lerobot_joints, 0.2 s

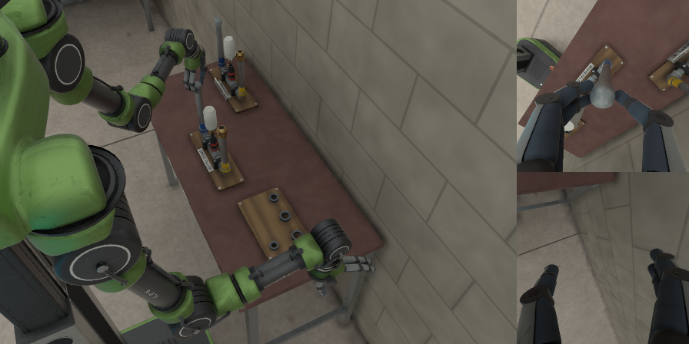R joints 0 8 92 0 -106 9, 582 -235 1008, 55 -11 -83, 82 -13 56, 126, tips 0 -75 146, 12 74 147, -12 74 147. L joints 46 26 72 6 -62 169, 498 650 1030, -6 -5 -100, 80 60 -8, 29, tips 0 25 146, 12 -21 147, -12 -22 147. Torso joints 831. Base. Camera 155 -636 2129, 26 58 -78, 90 -43 -1
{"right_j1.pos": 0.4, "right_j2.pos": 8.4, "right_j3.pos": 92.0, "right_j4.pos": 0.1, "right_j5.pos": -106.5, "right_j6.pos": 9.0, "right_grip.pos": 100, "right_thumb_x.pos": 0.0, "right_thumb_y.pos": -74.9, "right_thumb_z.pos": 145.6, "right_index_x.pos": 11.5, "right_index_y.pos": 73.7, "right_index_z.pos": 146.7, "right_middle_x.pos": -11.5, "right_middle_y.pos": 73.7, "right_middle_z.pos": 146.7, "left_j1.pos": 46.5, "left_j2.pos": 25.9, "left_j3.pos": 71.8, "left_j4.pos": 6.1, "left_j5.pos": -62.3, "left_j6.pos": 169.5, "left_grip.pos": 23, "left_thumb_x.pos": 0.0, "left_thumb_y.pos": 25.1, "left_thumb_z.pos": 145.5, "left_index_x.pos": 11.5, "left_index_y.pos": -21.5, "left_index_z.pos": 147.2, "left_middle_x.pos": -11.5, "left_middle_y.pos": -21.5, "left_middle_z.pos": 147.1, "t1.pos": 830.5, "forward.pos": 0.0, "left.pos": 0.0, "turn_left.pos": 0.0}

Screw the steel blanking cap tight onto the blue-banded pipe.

{"right_j1.pos": 0.4, "right_j2.pos": 8.4, "right_j3.pos": 92.0, "right_j4.pos": 0.1, "right_j5.pos": -106.5, "right_j6.pos": 9.1, "right_grip.pos": 100, "right_thumb_x.pos": 0.0, "right_thumb_y.pos": -74.8, "right_thumb_z.pos": 145.6, "right_index_x.pos": 11.5, "right_index_y.pos": 73.6, "right_index_z.pos": 146.8, "right_middle_x.pos": -11.5, "right_middle_y.pos": 73.6, "right_middle_z.pos": 146.8, "left_j1.pos": 47.8, "left_j2.pos": 26.7, "left_j3.pos": 70.4, "left_j4.pos": 15.9, "left_j5.pos": -64.8, "left_j6.pos": 152.1, "left_grip.pos": 10, "left_thumb_x.pos": 0.0, "left_thumb_y.pos": 11.1, "left_thumb_z.pos": 140.5, "left_index_x.pos": 11.5, "left_index_y.pos": -10.4, "left_index_z.pos": 143.2, "left_middle_x.pos": -11.5, "left_middle_y.pos": -11.5, "left_middle_z.pos": 143.1, "t1.pos": 830.5, "forward.pos": -0.1, "left.pos": 0.0, "turn_left.pos": 0.0}
